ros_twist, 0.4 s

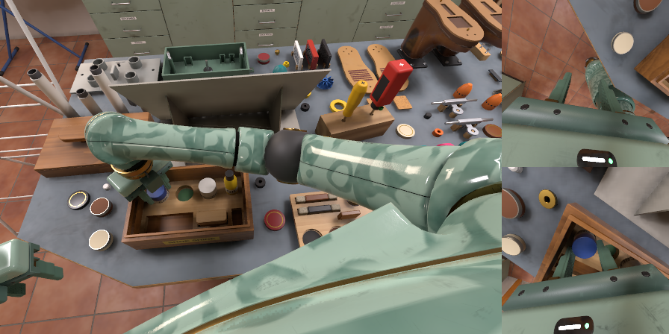R 430 73 52, 0 0 -100, 42 -91 0, 41. L 317 296 104, -2 0 -100, 2 -100 -1, 51. Base. Head -25 60. Camera 123 -28 570, 46 -21 -86, -42 -91 0

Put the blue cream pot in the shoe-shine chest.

right_twist: {linear: {x: 0.001, y: -0.002, z: 0.001}, angular: {x: 0.00, y: 0.00, z: 0.00}}
right_gripper: {position: 0.051}
left_twist: {linear: {x: 0.000, y: 0.000, z: 0.000}, angular: {x: 0.00, y: 0.00, z: 0.00}}
left_gripper: {position: 0.051}
cmd_vel: {linear: {x: 0.000, y: 0.000}, angular: {z: 0.000}}
head: {pan: 0.00, tilt: 0.00}
